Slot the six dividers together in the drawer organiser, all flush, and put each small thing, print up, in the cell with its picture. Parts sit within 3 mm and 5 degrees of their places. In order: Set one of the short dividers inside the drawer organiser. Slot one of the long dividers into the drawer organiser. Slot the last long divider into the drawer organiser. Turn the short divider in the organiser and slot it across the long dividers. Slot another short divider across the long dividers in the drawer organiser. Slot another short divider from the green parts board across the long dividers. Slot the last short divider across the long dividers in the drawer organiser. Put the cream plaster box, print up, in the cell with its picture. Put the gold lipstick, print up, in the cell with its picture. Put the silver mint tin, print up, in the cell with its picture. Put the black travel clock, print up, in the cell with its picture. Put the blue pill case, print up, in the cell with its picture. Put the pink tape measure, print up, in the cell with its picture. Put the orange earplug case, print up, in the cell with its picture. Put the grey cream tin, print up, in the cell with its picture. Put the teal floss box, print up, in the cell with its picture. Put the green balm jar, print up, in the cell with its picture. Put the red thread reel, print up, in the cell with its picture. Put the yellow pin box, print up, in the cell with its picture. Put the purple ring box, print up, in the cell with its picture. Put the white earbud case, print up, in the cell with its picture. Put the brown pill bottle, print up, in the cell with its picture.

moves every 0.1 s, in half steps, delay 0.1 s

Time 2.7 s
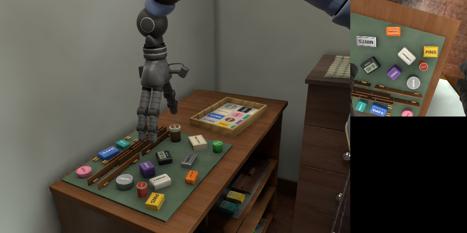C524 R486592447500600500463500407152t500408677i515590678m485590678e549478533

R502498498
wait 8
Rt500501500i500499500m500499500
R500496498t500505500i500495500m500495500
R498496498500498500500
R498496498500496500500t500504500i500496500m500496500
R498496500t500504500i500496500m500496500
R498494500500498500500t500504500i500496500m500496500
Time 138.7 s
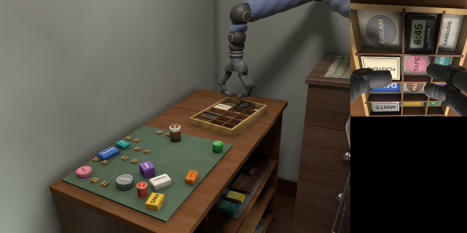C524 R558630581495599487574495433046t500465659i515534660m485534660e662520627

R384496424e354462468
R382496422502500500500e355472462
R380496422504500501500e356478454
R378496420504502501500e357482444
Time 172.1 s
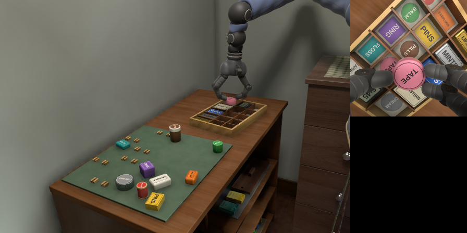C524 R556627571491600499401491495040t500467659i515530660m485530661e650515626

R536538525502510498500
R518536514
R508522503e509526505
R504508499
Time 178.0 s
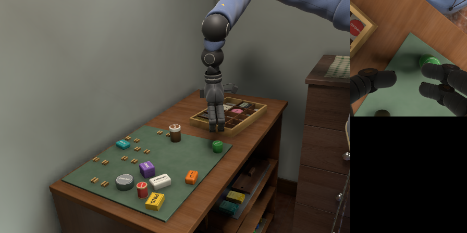C524 R529631506502600496506496400032t500472659i515526660m485526660e583505597

R443496369503418504500e393484386
R441496367501414504500e402484381
R441498371501414504500e414486381
R444498375501418504500e425488383
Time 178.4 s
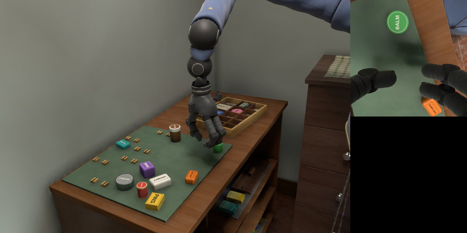C524 R517631479502600499563498422033t500471659i515527660m485527660e560501572

R450500388501428504500e439496396
R461510413499444504500e456502421
R473522439498460502500
R485522466498476502500
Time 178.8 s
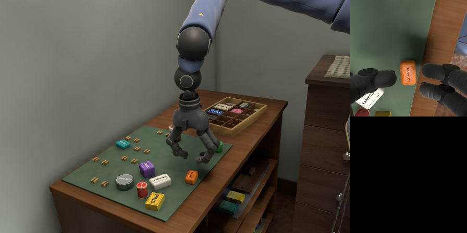C524 R507633457501600500592500460033t500471659i515527660m485527660e546499549

R494518485498490502500
R499508494
hold
hold
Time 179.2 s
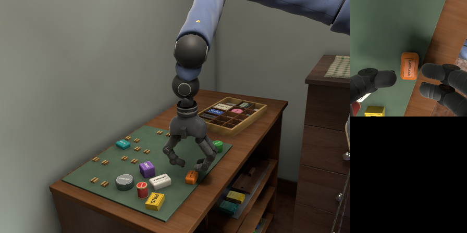C524 R505636454500600500595500468033t500471659i515527660m485527660e542501544

R500498498
hold
hold
R502500500
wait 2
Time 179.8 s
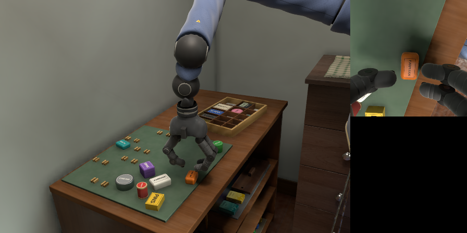C524 R505636455500600499594500467033t500471659i515527660m485527660e543501544

R502500498
R502508498
R504516499
R504524499
R504526499
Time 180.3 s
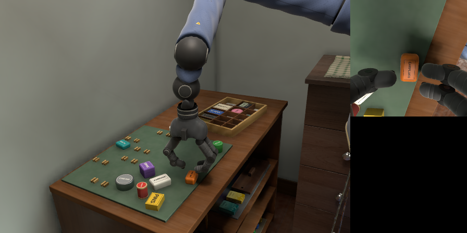C524 R505638455500600499594500467033t500471659i515527660m485527660e542503544

R502522498
R500512498
hold
R502500498
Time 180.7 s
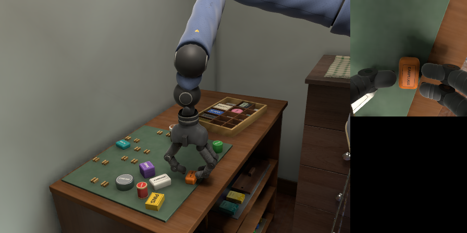C524 R505643455500600499594500467033t500471659i515527660m485527660e541506544

hold
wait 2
Rt500505499i500496500m500496500
Rt500506499i500495500m500495500
hold
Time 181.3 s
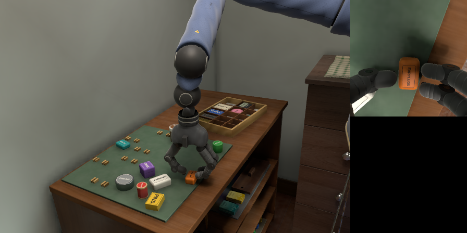C524 R505643455500600499594500467029t500473659i515525660m485525660e541506544

Rt500503500i500495500m500495500
Rt500498500i500499500m500499500
Rt500500499i500498499m500498499
Rt500503497i500498498m500498498
Rt500505498i500496498m500496498
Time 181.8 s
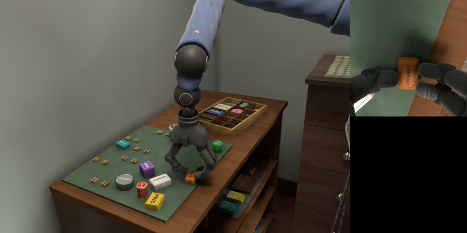C524 R505643455500600499594500467025t500475659i515522660m485522660e541506544

hold
hold
R502496498
R502488498
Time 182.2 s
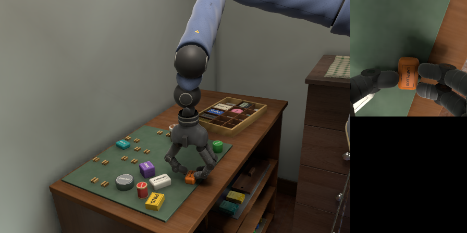C524 R505643455500600499594500467024t500475659i515522660m485522660e541506544

R502474500
R503452508500504500500e516468510
R507436521500514500500
R520446554500536500500
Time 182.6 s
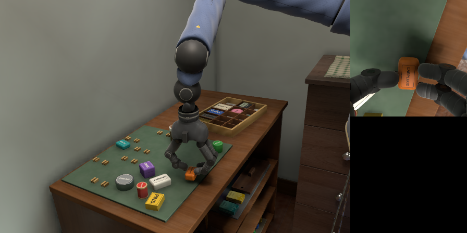C524 R506638456500600499594500466024t500475659i515522660m485522660e543503545

R533468590502558500500
R542486623502576500500e567504614
R548496637500586500500e580512624
R551500642500590498500e588520625
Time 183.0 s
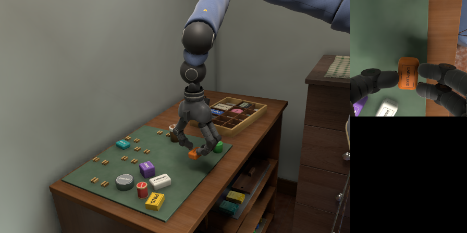C524 R512630473499600500575501433024t500475659i515522660m485522660e554499563

R549498643502592498500e596522622
R549498643502592498500e603522615
R549498645502592498500e613522611
R551498644502592498500e617524600
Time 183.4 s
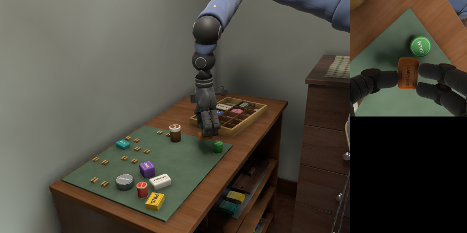C524 R522630504499600499517499401024t500475659i515522660m485522660e575503589

R549502643502590498500e620526590
R545508629504582499500e612530579
R537512606504568499500e591530560
R524514569502546500500e557524534
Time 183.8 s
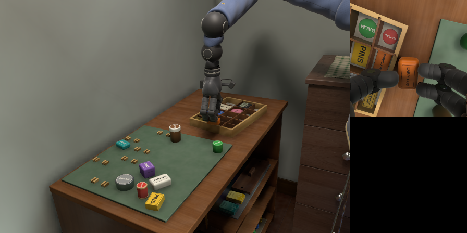C524 R532632534500600499453499411024t500475659i515522660m485522660e601508609

R513512535502524500500
R506508511
R502500502502502500500
hold
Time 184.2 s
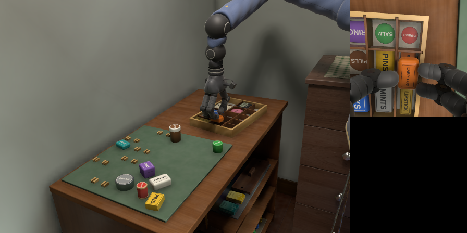C524 R536635544500600499435500424024t500475659i515522660m485522660e609512614

hold
hold
hold
R499496496
R499496494
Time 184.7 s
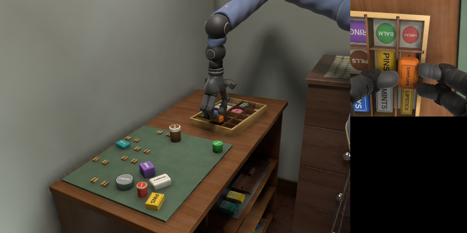C524 R536635545500600500434500425024t500475659i515522660m485522660e609512614

hold
hold
hold
R502504498
R502510498502500500500
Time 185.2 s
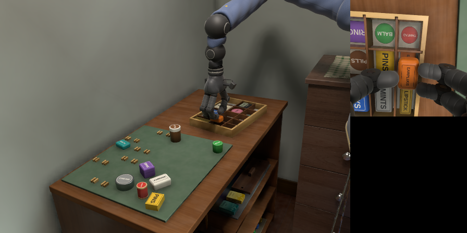C524 R536634544500600500434500424024t500475659i515522660m485522660e609512614

R502516498
R502520498
R502520498
R502516498
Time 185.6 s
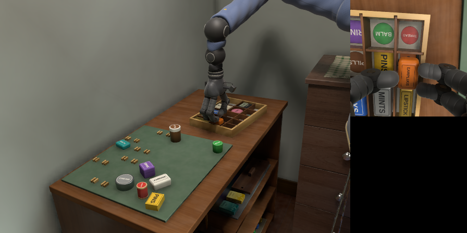C524 R536638544500600501434501424024t500475659i515522660m485522660e607514614

R502510498
R502504498
R502500498
hold
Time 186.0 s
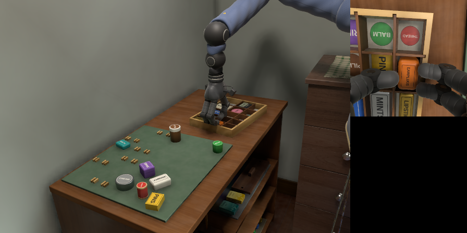C524 R536641544500600501434501424024t500475659i515522660m485522660e607515614

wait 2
Rt500503499i500498500m500498500
Rt500499500i500499500m500499500
Rt500498500i500502500m500502500
Rt500497500i500503500m500503500
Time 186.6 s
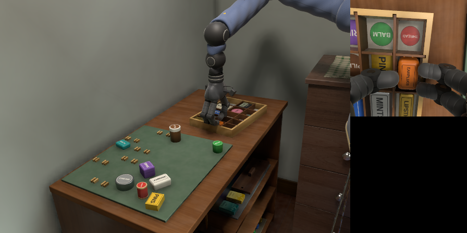C524 R536641544500600501434501424024t500475659i515522660m485522660e607516614

Rt500494500i500507500m500507500
Rt500488503i500514504m500514504
Rt500489504
hold
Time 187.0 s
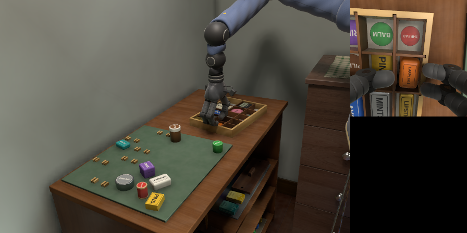C524 R536641544500600501434501424041t500466660i515530661m485530661e607516614

Ri500506502m500506502
hold
Ri500501500
hold
R500492498500498500500
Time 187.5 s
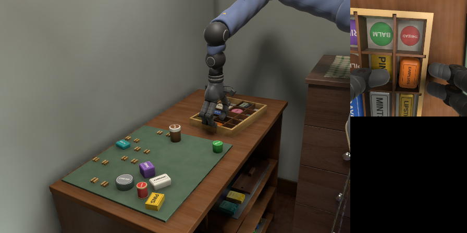C524 R536641544500600501434501424054t500461663i515537664m485537664e607516614

R499482496
R495466493500492500500
R490448487500486500500e499468490
R483448478500474500500
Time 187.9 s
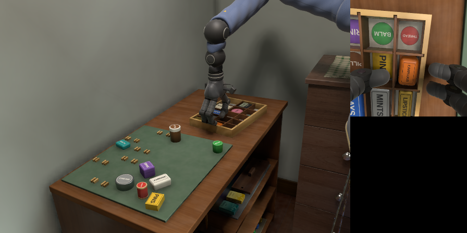C524 R536638544500600500437500423054t500461663i515537664m485538664e607514614

R475464465500460500500
R464484457500446500500
R454494448500434500500e438484458
R447498437500422500500
